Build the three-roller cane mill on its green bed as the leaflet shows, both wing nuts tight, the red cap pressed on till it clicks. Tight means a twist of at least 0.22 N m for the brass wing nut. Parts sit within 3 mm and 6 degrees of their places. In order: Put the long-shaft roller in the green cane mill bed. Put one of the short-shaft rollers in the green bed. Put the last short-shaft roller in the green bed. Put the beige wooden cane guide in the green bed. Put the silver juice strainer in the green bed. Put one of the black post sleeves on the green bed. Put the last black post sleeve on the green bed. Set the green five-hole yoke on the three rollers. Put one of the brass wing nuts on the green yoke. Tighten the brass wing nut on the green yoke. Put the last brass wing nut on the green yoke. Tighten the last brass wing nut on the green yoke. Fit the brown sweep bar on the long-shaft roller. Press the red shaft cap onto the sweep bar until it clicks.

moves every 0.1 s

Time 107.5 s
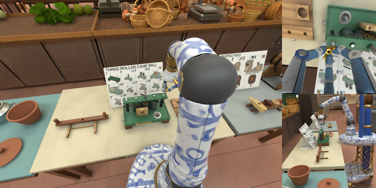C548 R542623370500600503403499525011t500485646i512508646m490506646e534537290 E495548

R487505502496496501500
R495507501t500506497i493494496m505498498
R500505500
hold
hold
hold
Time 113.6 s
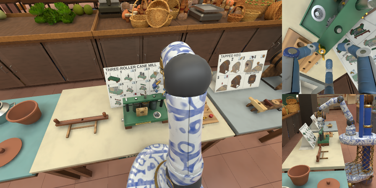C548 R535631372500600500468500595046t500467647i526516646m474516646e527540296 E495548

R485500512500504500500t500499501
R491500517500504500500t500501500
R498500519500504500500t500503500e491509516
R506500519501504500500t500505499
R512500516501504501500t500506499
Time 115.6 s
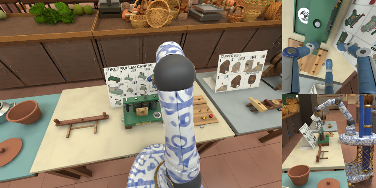C548 R534631381500600499500501600049t500464648i526516646m474516646e523544303 E495548

R516500513501504501500t500506499
R520500505500504500500t500506499
R521500499500504500500t500506499
R518500491501504500500t500504499
R513500484501504500500
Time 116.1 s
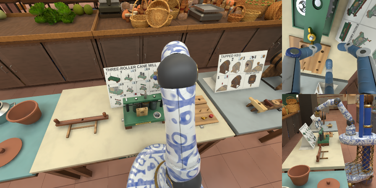C548 R543631381499600500508500600043t500473646i526516646m474516646e526545305 E495548

R506500480500504500500t500499500
R499501481500504500500t500497501
R492501484499504500500t500496501
R486500488499504500500t500495501
R482500495500504500500t500494501
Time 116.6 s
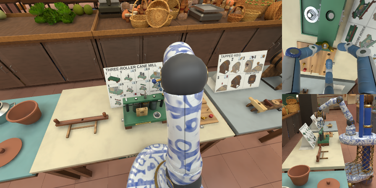C548 R541632373500600500515500599043t500472646i526516646m474516646e526541298 E495548

R481499503500504500500t500495501e490502500
R484500511500504500500t500496501
R490500517500505500500t500498501
R498500519500505500500t500500501
R505500518500504500500t500502500
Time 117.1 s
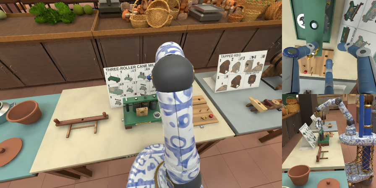C548 R535631379500600499523501597049t500464648i526516646m474516646e522544302 E495548

R513500515501504500500t500504499
R518500510501504500500t500506499
R520500502500504500500t500507498
R520501495500504500500
R517501487501504500500t500504499
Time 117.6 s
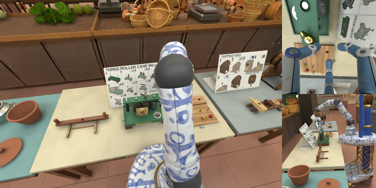C548 R544632382500600500530500595044t500470646i526516646m474516646e524545306 E495548

R511500482500504500500t500502500
R502500480500504500500
R495500481500504500500t500498501
R488500486500504500500t500496501
R485500492500504500500t500494501
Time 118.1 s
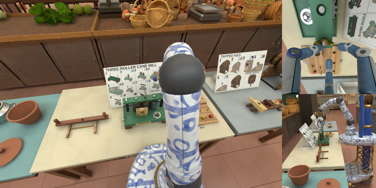C548 R544632373500600501537500593042t500474646i526516646m474516646e525541299 E495548

R489500497t500493501
R495500498t500494501
R498500496t500495501
R498500493
R499500494t500498501
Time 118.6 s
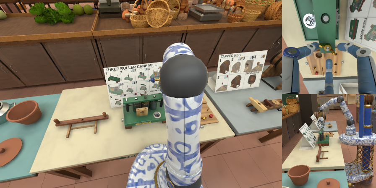C548 R541632370500600500539500592047t500466647i526516646m474516646e525540296 E495548

Rt500501500
Rt500502500
Rt500503499
Rt500504499i499499500m501499500
Rt500508500i494496501m506496501
Rt500502499i497498499m503498499
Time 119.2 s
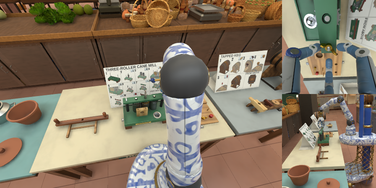C548 R541632370500600500539500592038t500473647i524514647m476514647e526540295 E495548

Rt500513495i484490493m516490493
Rt500503500i497498500m503498500
Ri499500502m501500502
Rt500499503i506504503m497502503
Rt500507498i490494496m510494496
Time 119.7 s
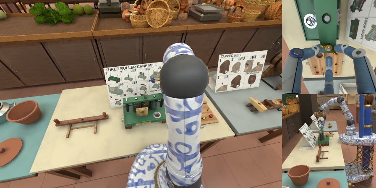C548 R541632370500600500539500592028t500478646i520512646m482511646e526540295 E495548

Rt500519491i476486486m524486486
Rt500502499i497498499m502499499
R501499500500503500500t500504499i493496496m503498499
R503499498500517500500t500504499i492494495m500500501
R503500497500531500500t500501500i495497497m500500501
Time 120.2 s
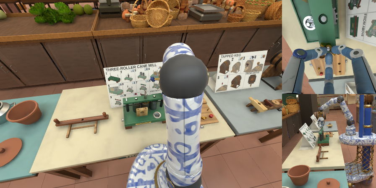C548 R541632370500600500553500584007t500487643i514507644m494503641e525540295 E495548

R502500496500538500500t500501501i496499499m498501502e491501499
R502500496500540500500t500499501i497500500m495503503
R500500496500540500500t500498501i497501500m495503502
R499500496500540500500t500497501i497502500m495503502
R498500496500540500500i497503500m496502502
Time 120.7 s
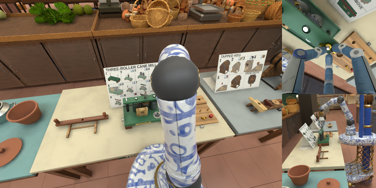C548 R541632368499600500594501535014t500485644i517506646m489506644e521540294 E495548

R497501497500539499500t500496502i498504500m497502502
R497501498500539500500
R497500499500540500500i498503500m498501501
R497500500500540500500i498502500e484506502
R496501502500538500500
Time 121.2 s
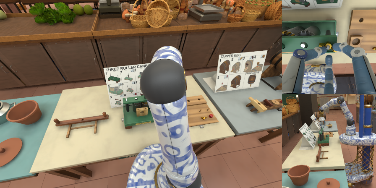C548 R539631367500600500591500457019t500485645i521507647m485508646e516541294 E495548

R497501503500530500500
R499500504500520500500i496503499m499501500
R500500504500510500500
hold
hold
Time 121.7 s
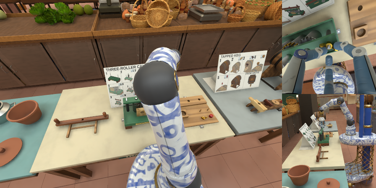C548 R538631367500600499578500437021t500487644i524507647m485509646e512543295 E495548

R503501504501486499500i495501499
R505501504501472499500t500492502i496502499m498501500
R504497504501475500500t500489503i500504500m495503501
R502492503500484500500t500487503i502505501m493504501
R501483502501490500500t500488502i503504500
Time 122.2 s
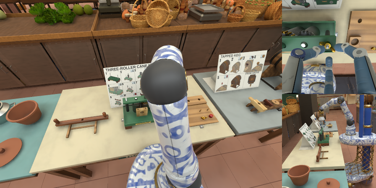C548 R539630367500600500593500464028t500481645i521511646m481511647e516541293 E495548

R504477500503491500500t500489502i502503500m496502500
R521482495507484498500t500496501
R538494490511476496500t500501500
R544508489512472494500
R542518489511471492500
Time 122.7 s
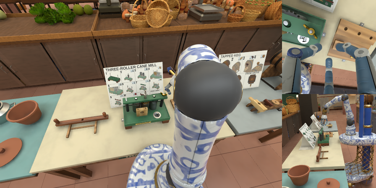C548 R555626364503598518600496502038t500473647i523514646m477513647e529535282 E495548

R540523490508470489500
R540525490505469488500
R540525490501469488500
R540524491498469488500
R540524491496469488500
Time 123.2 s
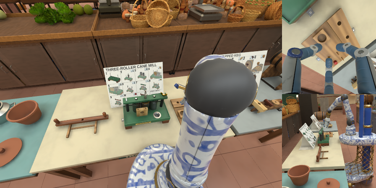C548 R577639360510596526580477555038t500473647i523514646m477513647e535535283 E495548

R540524491495469488500
R540524491493469490500
R540524492491469492500
R541524492488470496500
R541525492486471500500
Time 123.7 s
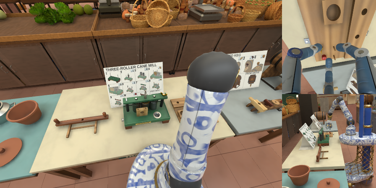C548 R598652355509598516535482592038t500473647i523514646m477513647e542540299 E495548

R541527492486472503500
R539529493487474504500
R528527495491480504500e526525528
R515522497495488502500
R505512498498494501500
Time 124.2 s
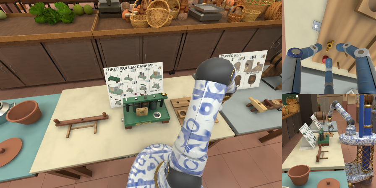C548 R612665352500600501501499600038t500473647i523514646m477513647e557553316 E495548

hold
hold
hold
R500500500
R500502501t500503500i498499500m503499500
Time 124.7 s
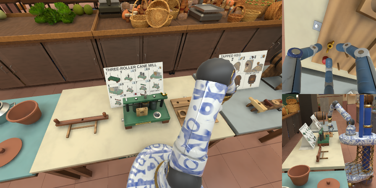C548 R613666352500600500499500600038t500473647i523514646m477513647e558554316 E495548

R502509503t500505500i496497500m505497500
R503517505500499499500t500505500
R503521504t500505500i496497500m505497500
R501520502t500505500i496498500m505497500
R500512500t500505500i496498500m505497500
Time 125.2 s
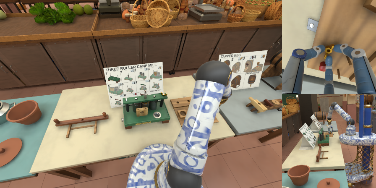C548 R613675353500600500499500600022t500482647i518510647m484509647e561558320 E495548

R500504500t500505500i496498500m505497500
Rt500505500i496498500m505497500
Rt500501500i496498500m505497500
Ri495497500m501499500
Rm500500499
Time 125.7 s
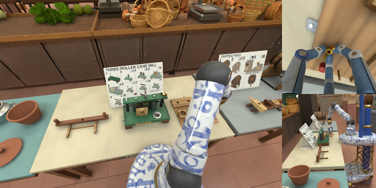C548 R613676353501600501499499600015t500483647i513508648m488507647e561559321 E495548

hold
Rt500506498i496497497m507496497
Rt500509496i492494495m511494495
Rt500511495i489493493m513492494
Rt500509496i490493494m509494495
Rt500507497i492495496m507495497
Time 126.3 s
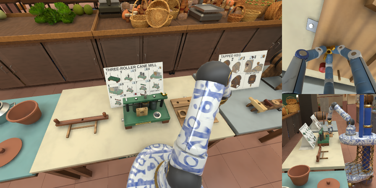C548 R613676353501600501499499600011t500485647i512508647m490506647e561559321 E495548

hold
Rm507495496
R500498500i492494496
R498489499501498499500
R493479498502496498500
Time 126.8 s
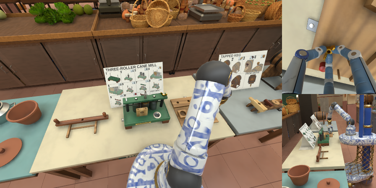C548 R613674353501600501498499600012t500485647i513508647m490506647e560557319 E495548

R479472496505491496500
R465470494509487493500
R455471491511484491500
R451474490510482491500
R450476491506481494500t500508496i491493495m509495495
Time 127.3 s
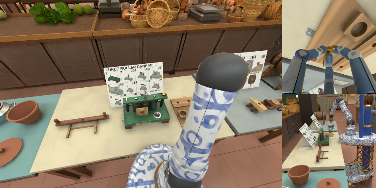C548 R595659350512597519473485595012t500485647i513508647m490506647e547540298 E495548

R450476492503480496500t500509496i490492494m510494494
R451476493501479498500t500510495i489492493
R451476493499479499500m510493494
R451477494498479499500
R450477496498478499500
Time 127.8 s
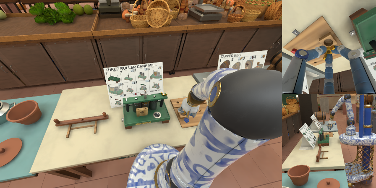C548 R569646346510596526439485578011t500485647i512507647m490505646e542533272 E495548

R450478498498477499500
R450478500499477499500
R449480502499477499500
R449481503499477499500
R448482506499477499500
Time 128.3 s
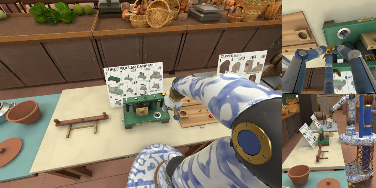C548 R541635346502596527412489546011t500485647i512507647m490505646e544532259 E495548

R448482508499477499500
R448484510499478499500
R448485512499478500500
R448486514498479499500
R448487516497480498500i490492494
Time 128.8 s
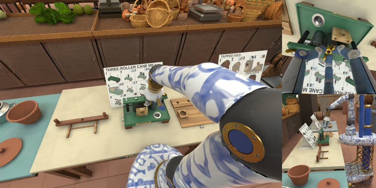C548 R513626351494597525401492507011t500485647i512507647m490505646e540532265 E495548

R447488517494480497500
R447489517491481496500
R447490517488483495500
R450493517488484494500e462515543
R461501513491487496500e468515534
